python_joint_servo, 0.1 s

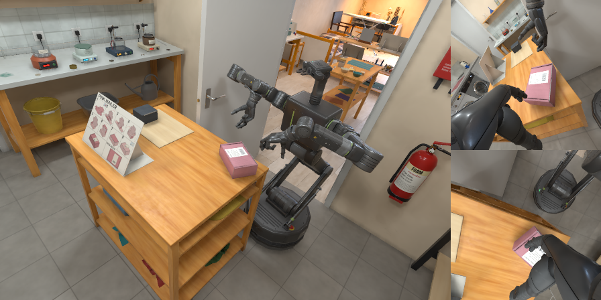R joints 128 54 -93 128 95 -92 -96, 427 -217 1077, 87 -13 -47, -46 11 -88, 90, tips 15 -6 124, 23 100 126, 6 99 125, -10 40 66, -21 40 60. L joints 114 44 -85 99 116 -69 -15, 466 97 1074, 0 0 -100, -31 95 0, 89, tips 15 5 125, 24 -99 126, 6 -99 126, -10 -40 66, -21 -39 60. Torso joints 230. Base. Camera 1343 647 1807, -56 -56 -60, -76 64 11
right.servo_j([2.243, 0.936, -1.620, 2.240, 1.659, -1.602, -1.668])
right.gripper.move(0.090)
right.move_thumb(0.015, -0.006, 0.124)
right.move_index(0.023, 0.100, 0.126)
right.move_middle(0.006, 0.099, 0.125)
right.move_ring(-0.010, 0.040, 0.066)
right.move_little(-0.021, 0.040, 0.060)
left.servo_j([1.991, 0.769, -1.487, 1.725, 2.018, -1.204, -0.266])
left.gripper.move(0.089)
left.move_thumb(0.015, 0.005, 0.125)
left.move_index(0.024, -0.099, 0.126)
left.move_middle(0.006, -0.099, 0.126)
left.move_ring(-0.010, -0.040, 0.066)
left.move_little(-0.021, -0.039, 0.060)
torso.move(0.230)
base.move(0.000, 0.000, 0.000)

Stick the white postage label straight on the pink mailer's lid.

right.move_index(0.023, 0.099, 0.125)
right.move_ring(-0.010, 0.040, 0.065)
left.servo_j([1.991, 0.785, -1.477, 1.707, 2.029, -1.231, -0.293])
left.move_ring(-0.010, -0.040, 0.067)
left.move_little(-0.021, -0.039, 0.059)
